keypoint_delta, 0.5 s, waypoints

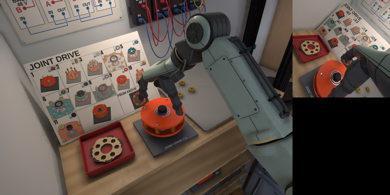R 1 368 437, 0 100 0, -77 0 63, 115, tips 20 -13 147, 31 125 149, 8 126 150, -14 49 86. Base. Camera 504, -7 62 78, 99 11 0

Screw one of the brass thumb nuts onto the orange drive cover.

R516495535476500506519499495t499516501i500490500m500488500r500500494 B500500500
